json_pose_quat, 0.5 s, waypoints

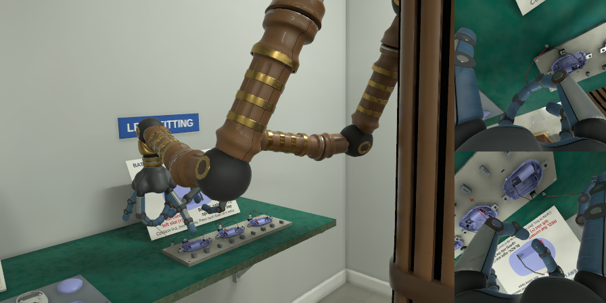R 594 159 977, 56 12 -82, 80 17 58, 14, tips 0 -16 162, 142 0 161, 0 17 163, -146 0 157. L 599 321 952, 0 0 -100, 29 -96 0, 0, tips 0 7 163, 131 0 169, 0 -9 162, -132 0 168. Base. Camera -320 846 1302, 74 -66 -13, -67 -74 -4
{"right": {"position": [0.594, 0.159, 0.977], "rotation": [0.190, 0.602, 0.739, 0.235], "gripper": 0.014, "thumb": [0.000, -0.016, 0.162], "index": [0.142, 0.000, 0.161], "middle": [0.000, 0.017, 0.163], "ring": [-0.146, 0.000, 0.157]}, "left": {"position": [0.599, 0.321, 0.952], "rotation": [0.001, -0.989, -0.146, 0.000], "gripper": 0.000, "thumb": [0.000, 0.007, 0.163], "index": [0.131, 0.000, 0.169], "middle": [0.000, -0.009, 0.162], "ring": [-0.132, 0.000, 0.168]}, "base": [0.000, 0.000, 0.000]}

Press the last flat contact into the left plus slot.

{"right": {"position": [0.610, 0.175, 0.963], "thumb": [0.000, -0.016, 0.163], "index": [0.146, 0.000, 0.157], "ring": [-0.146, 0.000, 0.158]}, "left": {"thumb": [0.000, 0.004, 0.160], "middle": [0.000, -0.007, 0.161], "ring": [-0.131, 0.000, 0.169]}}
